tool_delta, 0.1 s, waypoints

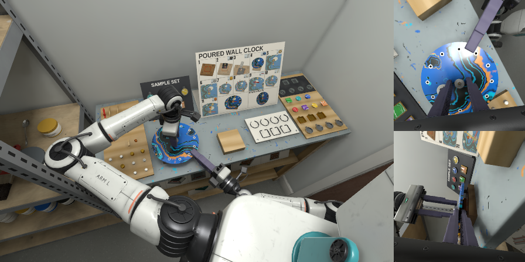R 16 702 328, -72 0 69, 0 100 0, 6. L -63 681 380, 0 100 0, -13 0 -99, 35. Base. Camera 744, 3 85 53, 100 -4 0

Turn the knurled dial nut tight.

R500500500500499500494 L500500501500500459500
